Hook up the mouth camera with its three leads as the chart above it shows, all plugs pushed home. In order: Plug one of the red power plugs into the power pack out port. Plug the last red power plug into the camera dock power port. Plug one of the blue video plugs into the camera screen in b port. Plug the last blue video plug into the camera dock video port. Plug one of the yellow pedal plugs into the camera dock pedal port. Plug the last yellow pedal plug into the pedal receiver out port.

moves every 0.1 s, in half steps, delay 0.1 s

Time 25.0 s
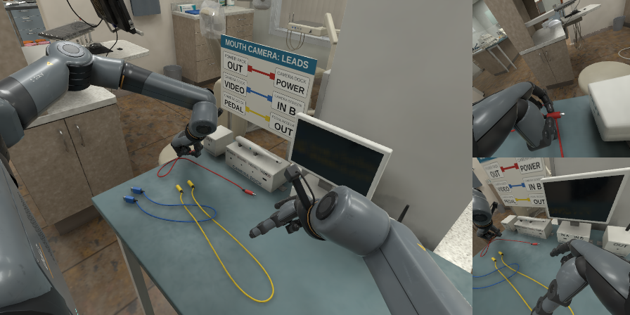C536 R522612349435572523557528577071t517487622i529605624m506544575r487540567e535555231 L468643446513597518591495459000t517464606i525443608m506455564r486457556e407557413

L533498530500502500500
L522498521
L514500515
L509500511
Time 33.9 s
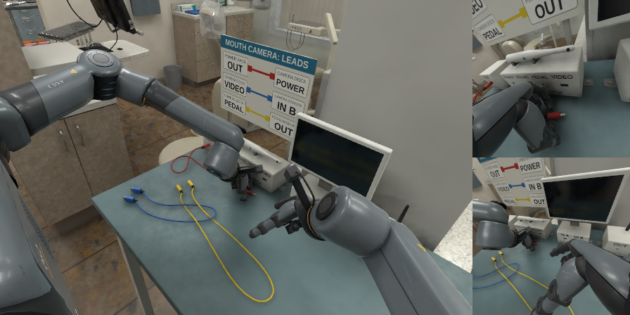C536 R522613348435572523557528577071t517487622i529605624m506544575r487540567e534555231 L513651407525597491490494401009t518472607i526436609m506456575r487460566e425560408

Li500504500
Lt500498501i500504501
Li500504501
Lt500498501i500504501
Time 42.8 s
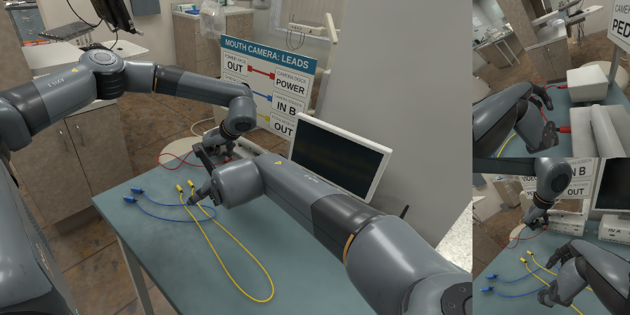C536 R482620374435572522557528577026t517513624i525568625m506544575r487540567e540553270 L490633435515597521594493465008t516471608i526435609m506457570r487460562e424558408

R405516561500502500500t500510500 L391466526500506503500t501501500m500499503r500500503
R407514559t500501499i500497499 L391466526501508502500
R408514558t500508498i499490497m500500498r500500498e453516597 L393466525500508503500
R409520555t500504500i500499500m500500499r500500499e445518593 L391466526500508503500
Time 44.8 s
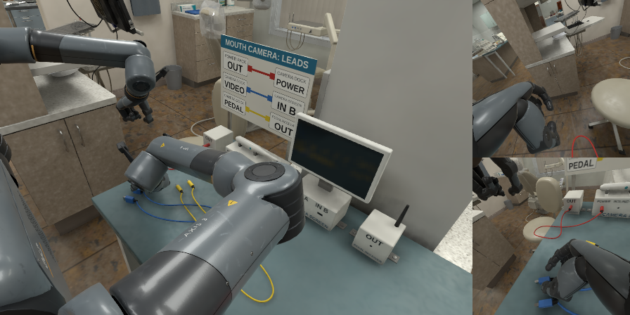C536 R434642404435573521556528578010t517528624i525565625m506544575r487540567e514570319 L428613450515597520589495454010t517472608i526435609m506456575r487460567e362545402

R502516499
hold
hold
hold
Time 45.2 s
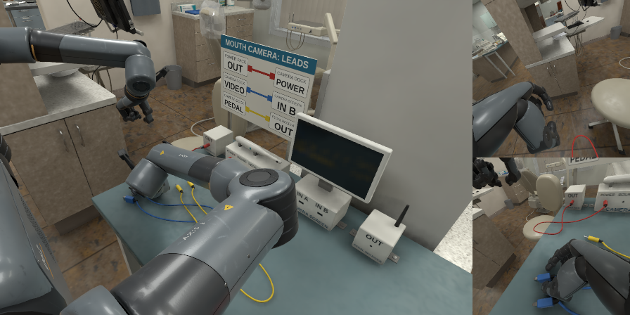C536 R434646404434572522556528578010t517528624i525565625m506544575r487540567e513573319 L428613450515597520589495454010t517472608i526435609m506456575r487460567e362545402

Rt500502500i500497500
Rt500505500i499493500
hold
Rt500504500i499493499
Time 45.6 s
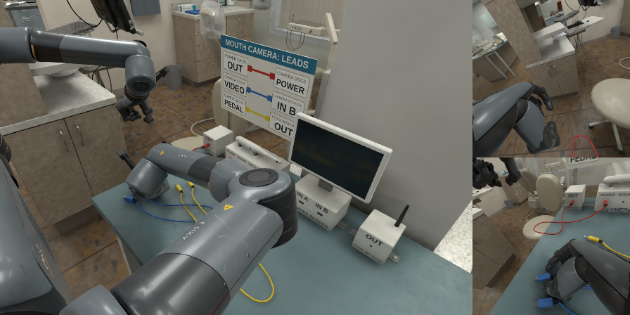C536 R434646404434572522556528578009t517529624i525563625m506544575r487540567e513573319 L428613450515597520589495454010t517472608i526435609m506456575r487460567e362545402

Rt500504500i499493499
Rt500504500i500494500
Rt501508498i500492497m500500499r500500499
Rt502518493i499482491m500500497r500500497
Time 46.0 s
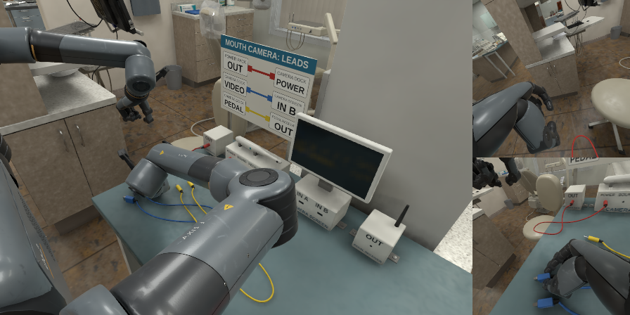C536 R434646404434572522556528578001t517532624i524556626m506544575r487540567e513573319 L428613450515597520589495454010t517472608i526435609m506456575r487460567e362545402

Rt504528487i498474484
Rt504527488m500500497r500500497
Rt506527489i498474486m500500497r500500497
Rm500500497r500500497
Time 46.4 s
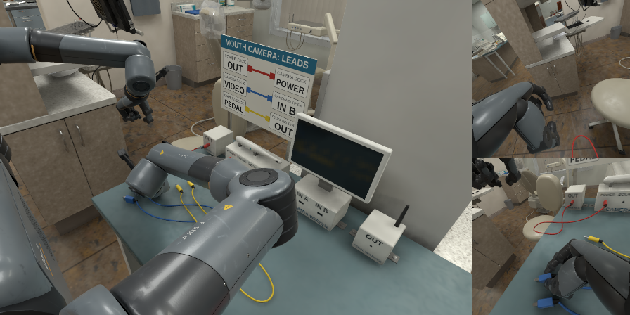C536 R434646404434572522556528578000t514535622i524554624m506544572r487540564e513573319 L428613450515597520589495454010t517472608i526435609m506456575r487460567e362545402

Rm500500497r500500497
Rt510526489m500500497
Rt513525490
Rt514525490
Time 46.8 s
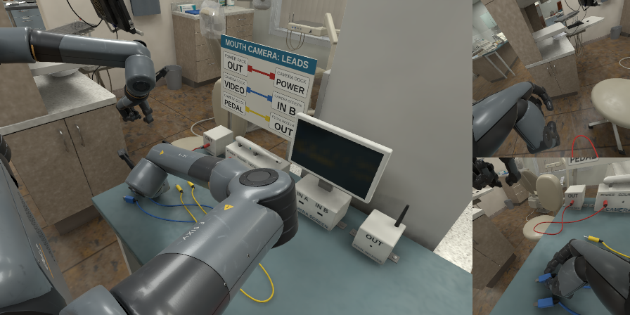C536 R434646404434572522556528578000t514536623i524554624m506544568r487540560e513572319 L428613450515597520589495454010t517472608i526435609m506456575r487460567e362545402

Ri498473485
Rt510526489
Rt505527488
hold
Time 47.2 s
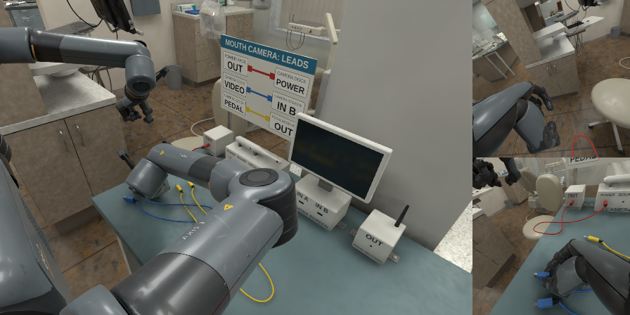C536 R434646404435572522556528578000t522534624i524555625m506544567r487540560e513573319 L428613450515597520589495454010t517472608i526435609m506456575r487460567e362545402

hold
hold
hold
R499488498
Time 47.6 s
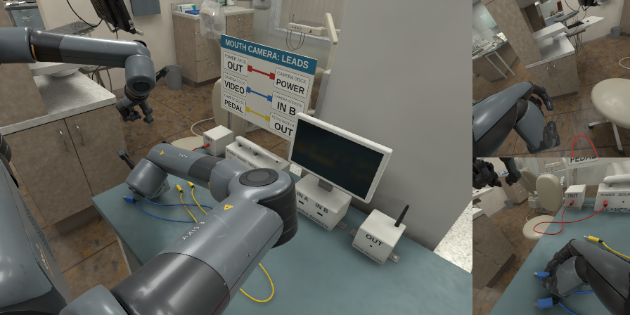C536 R434646404434572522556528578000t521534623i524555625m506544567r487540560e513573319 L428613450515597520589495454010t517472608i526435609m506456575r487460567e362545402

R502476499
R512464496
R525456493500502500500
R552454485496508501500
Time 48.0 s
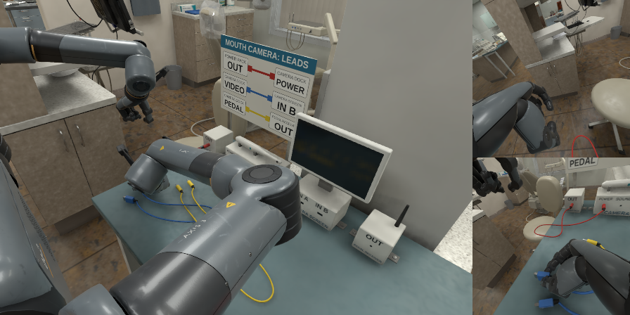C536 R435642404435572522557528578000t521534623i524555625m506544567r487540560e514570318 L428613450515597520589495454010t517472608i526435609m506456575r487460567e362545402

R576462477490514503500
R588472473484522505500
R590482473481528507500
R589488474479534512500
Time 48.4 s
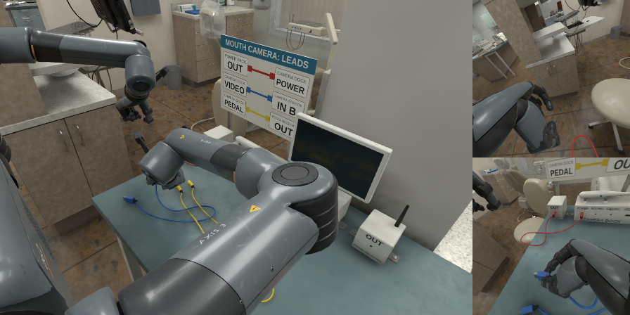C536 R449633400436573524564534569000t521534623i524555625m506544567r487540560e523563310 L428613450515597520589495454010t517472608i526435609m506456575r487460567e362545402

R583490474477538513500
R577494476477540516500
R574498478477542520500
R571500478480542520500
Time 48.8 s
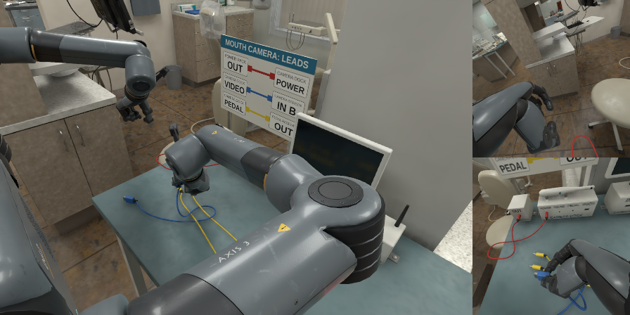C536 R466631395436571529575548546000t521534623i524555625m506544567r487540560e531561300 L428613450515597520589495454010t517472608i526435609m506456575r487460567e362545402

R570500476482542522500
R567500479484542525500
R565502480487542525500e520506457
R564502478490540526500e519508455
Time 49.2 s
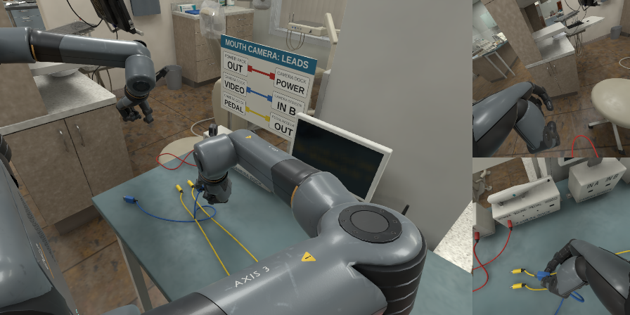C536 R481631390436566540575565513000t521534623i524555625m506544567r487540560e535563291 L428613450515597520589495454010t517472608i526435609m506456575r487460567e362545402

R563504477494542528500e518510451
R561504478496542528500e518516445
R561502478499542528500e517520444
R563502477502542529500e513516442
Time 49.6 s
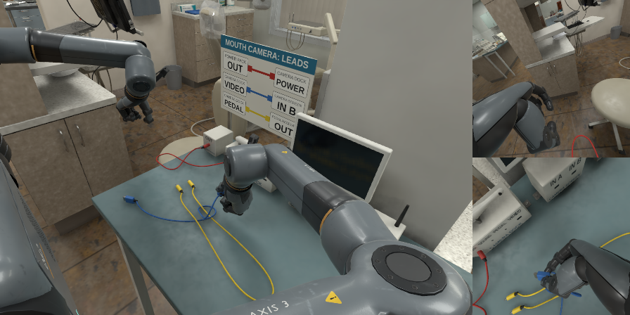C536 R497631386440554558557581484000t521534623i524555625m506544567r487540560e539565280 L428613450515597520589495454010t517472608i526435609m506456575r487460567e362544402

R560504476505540529500e510514441
R563502477508540527500e508516441
R564504475511542524500e504518436 Le502494499
R567504476514542525500e501516433
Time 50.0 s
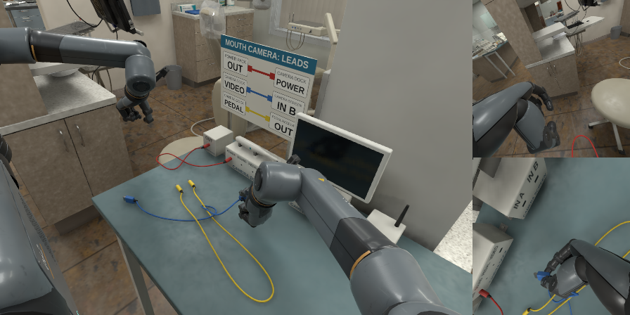C536 R512631382451540578530591472000t521534623i524555625m506544567r487540560e542569267 L428613450515597520589495454010t517472608i526435609m506456575r487460567e362545402

R572502475516540523500
R578504473517538522500
R580504473519538518500
R585504472518534514500
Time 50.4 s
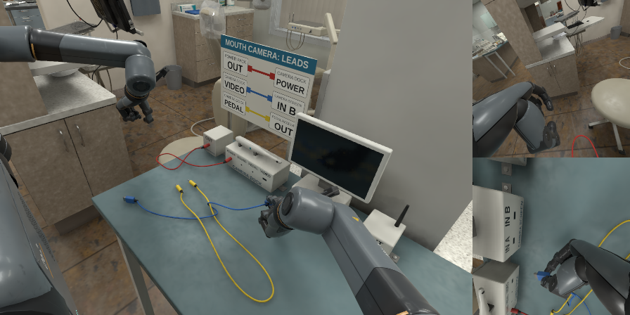C536 R528631377473523593505597477000t521534623i524555625m506544567r487540560e541572253 L428613450515597520589495454010t517472608i526435609m506456575r487460567e362544402

R585504472516526511500
R579510474511518507500
R565518480505510504500
R541526488503504500500
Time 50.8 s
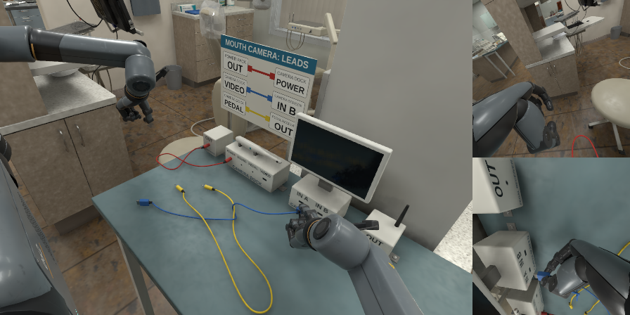C536 R547632371491511599492599488000t521534623i524555625m506544567r487540560e539577244 L428613450515597520589495454010t517472608i526435609m506456575r487460567e362544402

R515530496503502500500
R502520499
hold
hold
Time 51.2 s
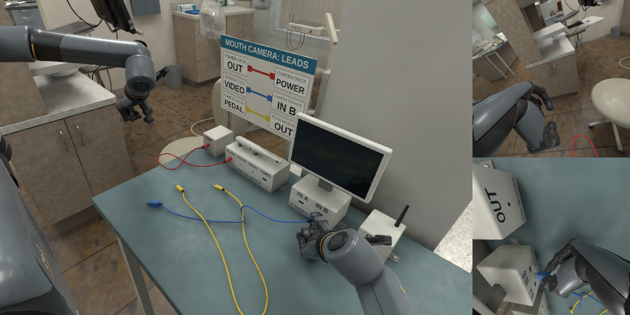C536 R553637370493509599492599490000t521534623i524555625m506544567r487540560e539582243 L428613450515597520589495454010t517472608i526435609m506456575r487460567e362544402

R502506503499502498500
R508512507
R509514508499500498500
R506512508
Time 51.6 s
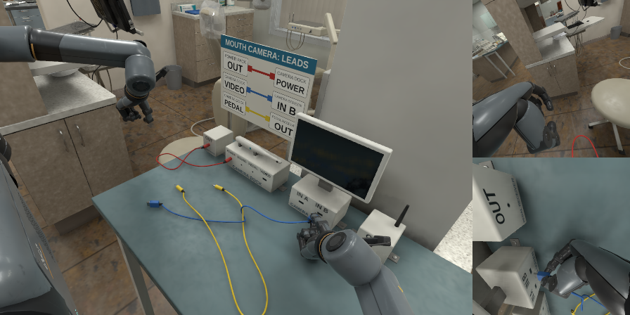C536 R553638370494510599492599490000t521534623i524555625m506544567r487540560e539582244 L428613450515597520589495454010t517472608i526435609m506456575r487460567e362544402

R506508508
R508502507
R506500505
R504500505
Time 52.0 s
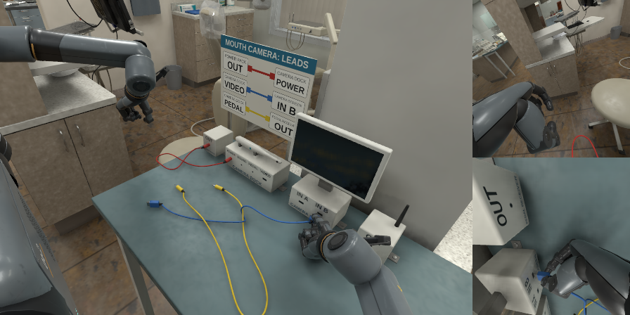C536 R555640372494510599493599489000t521534623i524555625m506544567r487540560e539584246 L428613450515597520589495454010t517472608i526435609m506456575r487460567e362544402

R504500502
R507500499
R508500497
R509500495
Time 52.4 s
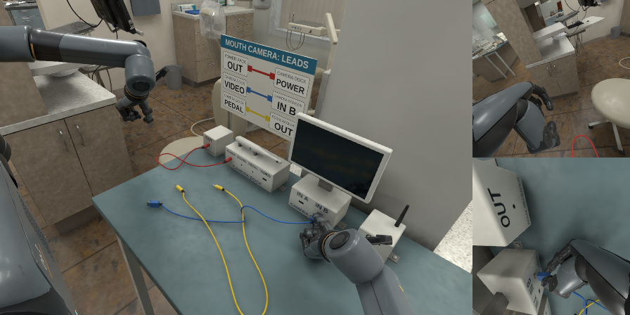C536 R556640372494510599493599490000t520534623i524555625m506544567r487540560e539584246 L428613450515597520589495454010t517472608i526435609m506456575r487460567e362544402

R507500499
R504500502
R502498506
R502498509
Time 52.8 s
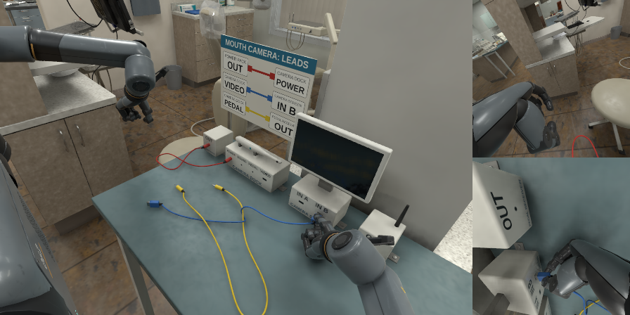C536 R557640372494510599493599489000t520534623i524555625m506544567r487540560e539585246 L428613450515597520589495454010t517472608i526435609m506456575r487460567e362544402

R502500509
hold
hold
R503498508496502495500
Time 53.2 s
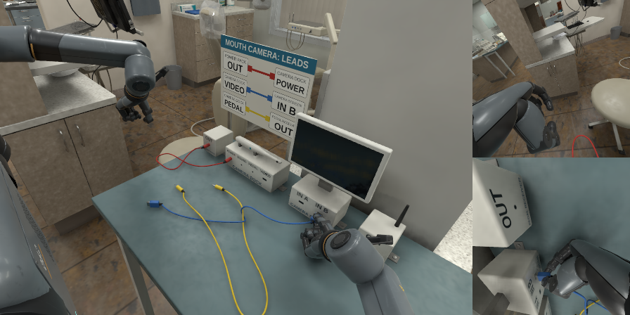C536 R556641372494510599493599489000t520534623i524555625m506544567r487540560e539585247 L428613450515597520589495454010t517472608i526435609m506456575r487460567e363544402

R505496509491502492500
R507496509491500492500
R509496511495500494500
R509498511502500503500
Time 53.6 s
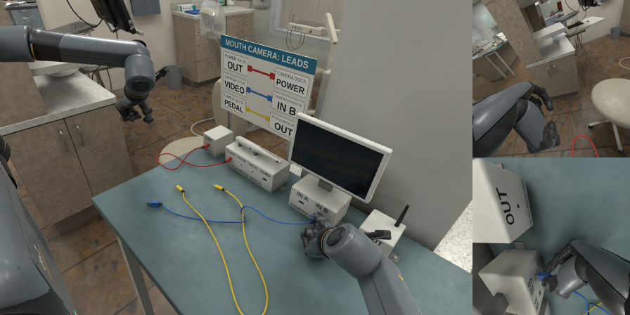C536 R556640372495514599496599486000t520535623i524555625m506544567r487540560e540581248 L428613450515597520589495454010t517472608i526435609m506456575r487460567e363544402

R509500511511500511500
R509500511517500515500
R510498513515502513500
hold
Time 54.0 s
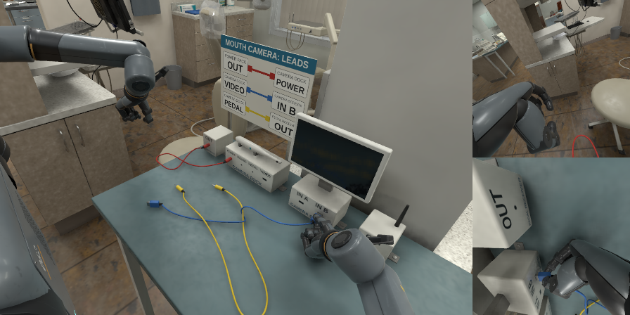C536 R557641372494509599490599491000t519535623i524555625m506544567r487540560e538586247 L428613450515597520589495454010t517472608i526435609m506456575r487460567e363544402

R509494515500500497500
R511494517494500492500
R513492517493502491500
R515492519495502494500
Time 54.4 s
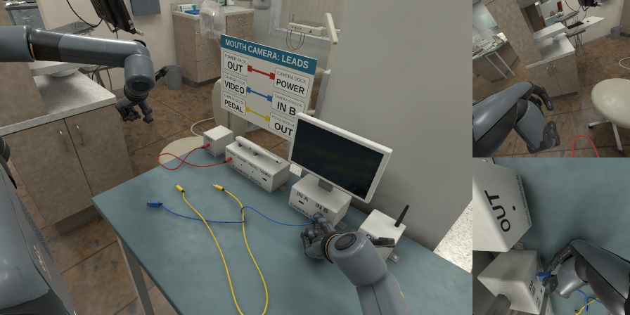C536 R557641373493508599490599491000t519536623i524556625m506544567r487540560e538587247 L428613450516597520589495454010t517472608i526435609m506456575r487460567e363544402

R516492521
R517494522
R518494524
hold
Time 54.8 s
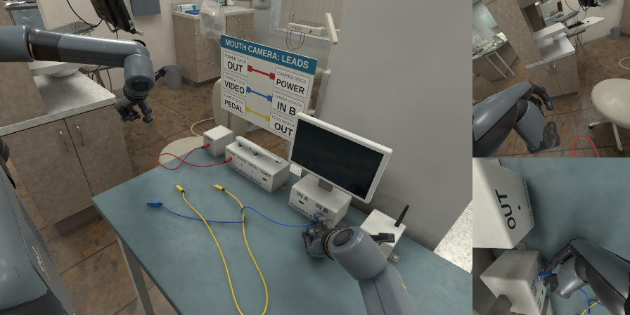C536 R558640374494511599492599489000t519537622i524557625m506544567r487540560e539585249 L428613449516597520589495454010t517472608i526435609m506456575r487460567e362544402

hold
R502498506
R500498503
R497500500
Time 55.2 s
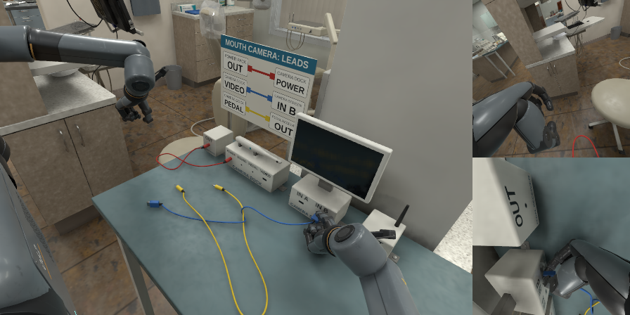C536 R559640375494511599492599489000t519537622i524557625m506544567r487540560e539585250 L428613450515597520589495454010t517472608i526435609m506456575r487460567e362544402

R493500498
hold
R495500496
L502500499
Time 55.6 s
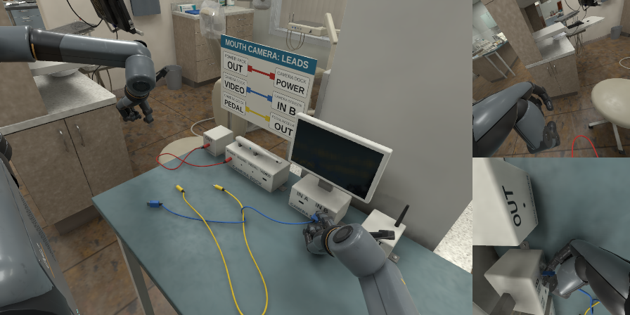C536 R559640375495510599492599489000t520536622i524556625m506544567r487540560e539585249 L428613450515597520589495454010t517472608i526435609m506456575r487460567e362544402

hold
R496500498499500498500 L499498498
R499498498495500494500
R500496503490498490500e508468514 L497498500
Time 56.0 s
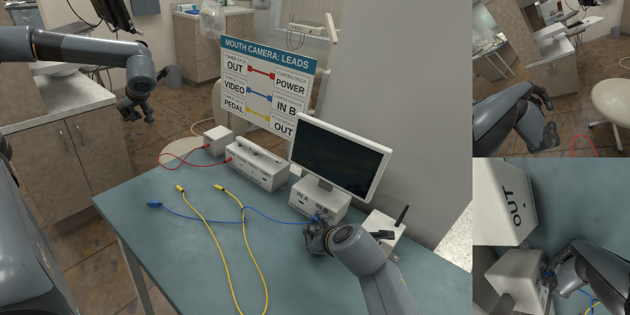C536 R559640375495511599493599489000t521536623i524556625m506544567r487540560e539584249 L429613450515597520589495454010t517472608i526435609m506456575r487460567e363544402

R504496505487498490500 L497500500
R505496506491500492500
R505498506504502505500
R504502505516500518500
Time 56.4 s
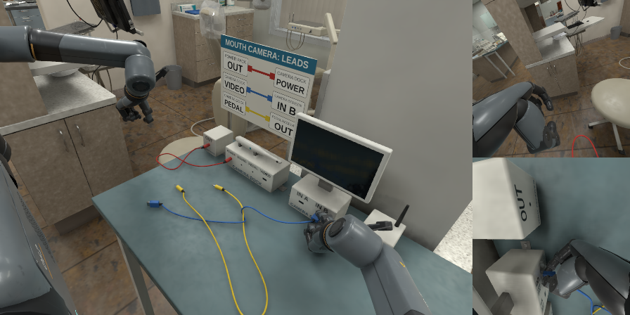C536 R559640375495518598500598482000t521536622i524557625m506544567r487540560e541579252 L428613450515597520589495454010t517472608i526435609m506456575r487460567e362544402

R505502506523500520500
R506502505522500518500
R508498507510500510500
R507496509499502498500
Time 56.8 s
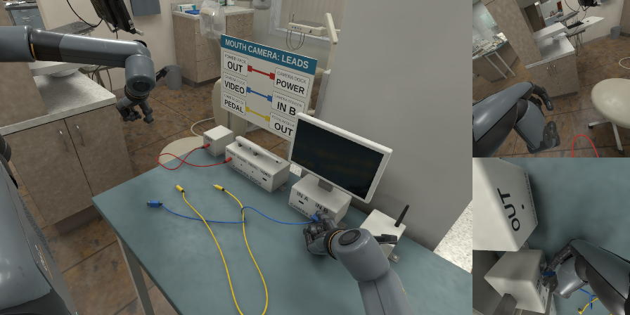C536 R559640375493504600486599495000t519536622i524556625m506544567r487540560e538589249 L428613450515597520589495454010t517472608i526435609m506456575r487460567e363544402

R509494511491502489500
R511492511489500489500
R513494513492500493500
R515494516
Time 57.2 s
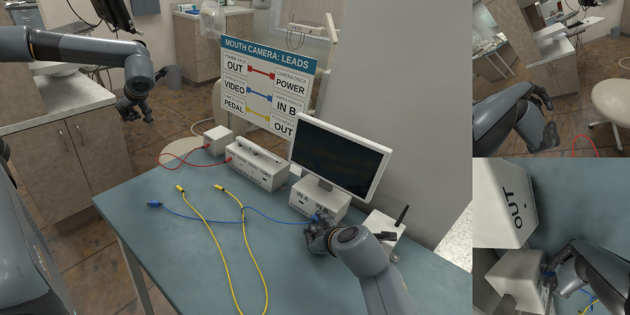C536 R559640375493510599490599489000t519536622i524556625m506544567r487540560e539585251 L428613450516597520589495454010t517472608i526435609m506456575r487460567e363544402

R516494518
R519494518
R520496520
hold
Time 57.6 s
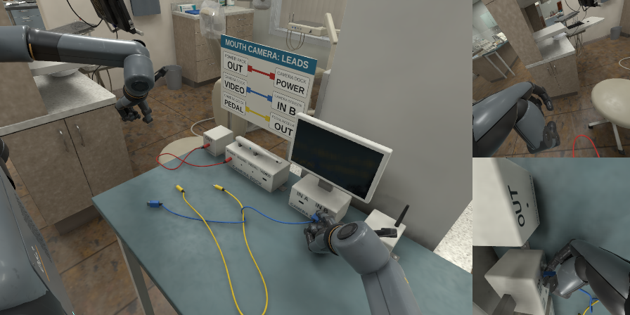C536 R559640375493512599490599487000t519536622i524556625m506544567r487540560e539585251 L428613449516597520589495454010t517472608i526435609m506456575r487460567e363544402

R516496518
R513496513
R510496510502504496500
R506498508504502495500
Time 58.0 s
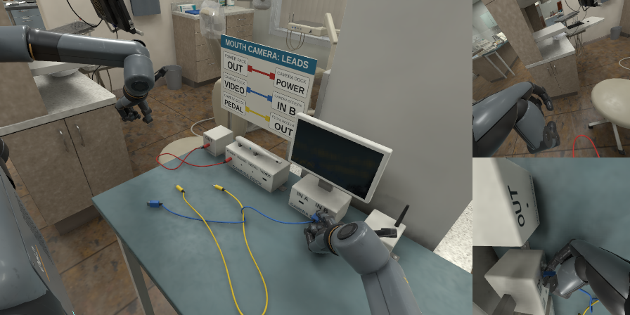C536 R559640375493512599490599488000t519536622i524556625m506544567r487540560e539585251 L428613449516597520589495454010t517472608i526435609m506456575r487460567e362544402

hold
hold
R505496506t505519492i498478489
R502496506t501507498i499492497
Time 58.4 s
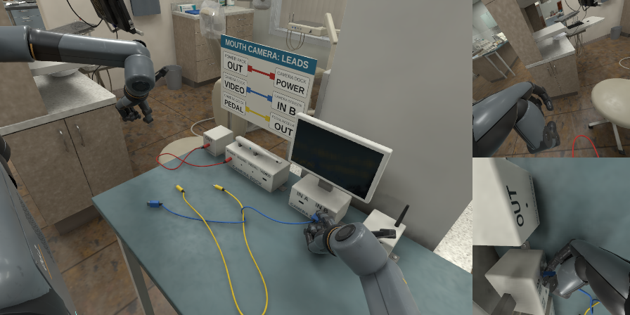C536 R559640375494511599492599489000t520536622i524556625m506544567r487540560e539584251 L428613450515597520589495454010t517472608i526435609m506456575r487460567e362544402

Rt500499500i500501500
R501498504t500499500i500501500
Rt500498500i500501500
R501498502501500502500t500498500i500501500
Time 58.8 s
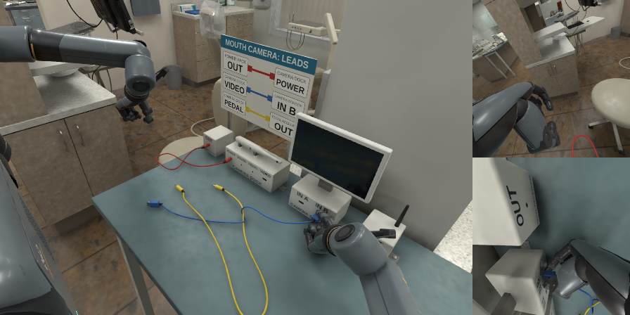C536 R559640375494511599492599489000t519535623i524558626m506544567r487540560e539584250 L428613450515597520589495454010t517472608i526435609m506456575r487460567e362544402

R499498498502502506500t500495500i501506499m500500501r500500501
R494498495503502508500t499495500i501506499m500499504r500500504
R491500492503502508500t498497501m500500505r500500505
R493500490505502509500i500501500m500500505r500500505
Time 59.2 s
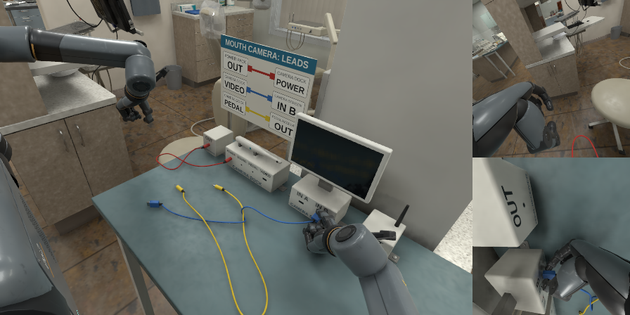C536 R558640375494509599489599490007t519530623i525563625m506544568r487540561e539585249 L428613450515597520589495454010t517472608i526435609m506456575r487460567e362544402

Rm500500504
Rr500500502
R498500501
Rm500500501
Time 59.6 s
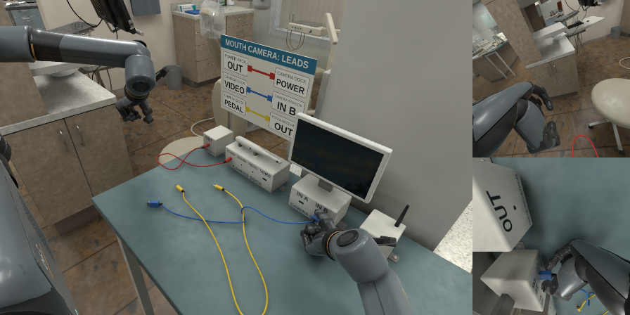C536 R557640374495507600485599492008t517529624i525564625m506544574r487540566e539586247 L428613450515597520589495454010t517472608i526435609m506456575r487460567e362544402

Rt500503500i500498500
R498502497t500505500i500496500
R495502496
Rt500505500i500496500
